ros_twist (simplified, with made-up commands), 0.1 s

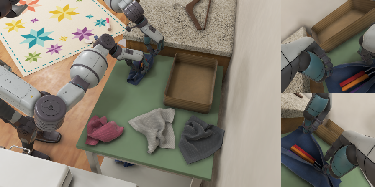R 749 167 46, 26 5 -96, 95 17 26, 13, tips 22 41 153, 30 74 155, 6 74 155. L 796 295 72, 0 0 -100, -100 5 0, 0, tips 23 -51 151, 31 -69 154, 7 -64 152. Camera 1004 -855 1079, -16 63 -76, 97 23 -1

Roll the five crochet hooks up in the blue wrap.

right_twist: {linear: {x: 0.009, y: -0.002, z: 0.000}, angular: {x: 0.00, y: 0.00, z: 0.00}}
right_gripper: {position: 0.004}
right_thumb: {thumb_x: 0.001, thumb_y: 0.012, thumb_z: 0.000}
right_index: {index_x: 0.000, index_y: -0.015, index_z: 0.000}
right_middle: {middle_x: 0.000, middle_y: -0.020, middle_z: 0.000}
left_twist: {linear: {x: 0.000, y: 0.000, z: 0.000}, angular: {x: 0.00, y: 0.00, z: 0.00}}
left_gripper: {position: 0.000}
left_thumb: {thumb_x: 0.000, thumb_y: 0.000, thumb_z: 0.000}
left_index: {index_x: 0.000, index_y: 0.000, index_z: 0.000}
left_middle: {middle_x: 0.000, middle_y: 0.000, middle_z: 0.000}
